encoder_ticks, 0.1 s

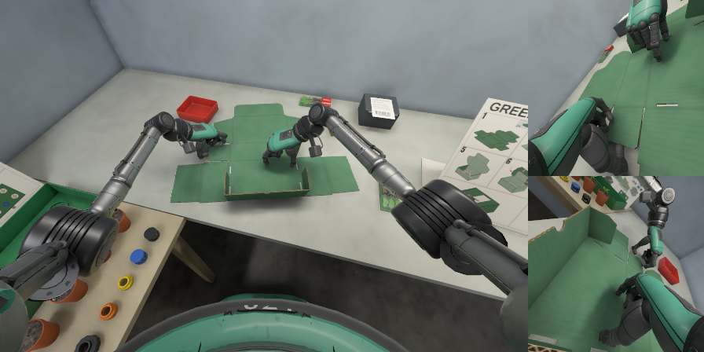R joints 49 12 -44 54 71 -68 -69, 550 -34 17, 3 1 -100, 8 100 1, 48, tips 16 2 124, 14 85 125, 6 44 73, -10 40 65, -21 39 58. L joints 38 19 -20 57 59 -56 -52, 610 191 3, 7 -7 -99, -69 72 -10, 28, tips 14 -16 107, 16 -76 108, 6 -43 74, -10 -40 66, -22 -39 60. Torso joints 304. Base. Head 1 51. Camera 101 3 569, 58 1 -81, 2 -100 0
2610,2187,1547,2659,2858,1276,1266,48,16,2,124,14,85,125,6,44,73,-10,40,65,-21,39,58,2486,2263,1820,2691,2717,1409,1456,28,14,-16,107,16,-76,108,6,-43,74,-10,-40,66,-22,-39,60,304,0,0,2048,2064,2625

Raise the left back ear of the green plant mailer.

2606,2179,1548,2630,2863,1285,1243,48,15,4,125,15,90,125,6,44,73,-10,40,65,-21,39,58,2490,2266,1815,2722,2703,1392,1491,27,16,-18,107,16,-77,108,6,-43,74,-10,-40,66,-22,-39,60,303,0,0,2048,2064,2625
